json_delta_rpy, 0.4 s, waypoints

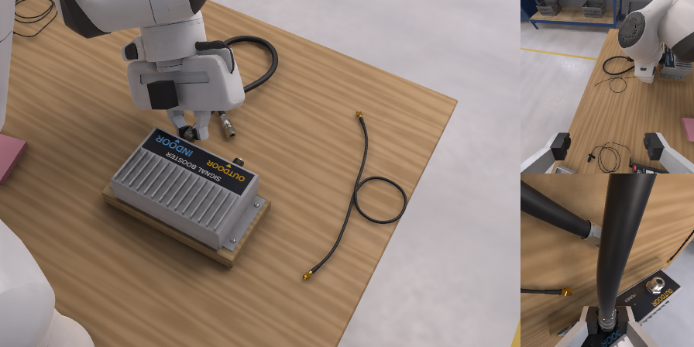R 431 -305 848, -41 -50 -77, 10 -86 51, 19. L 513 50 1084, 33 -67 -66, -93 -36 -9, 80. Camera 31 -690 1553, 47 31 -83, 58 -81 2

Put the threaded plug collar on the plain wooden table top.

{"right": {"position": {"x": 0.7, "y": -2.3, "z": -0.5}, "rotation": {"roll": 40.8, "pitch": 4.3, "yaw": 1.1}, "grip": 0.00}, "left": {"position": {"x": 0.1, "y": 0.7, "z": 0.0}}}
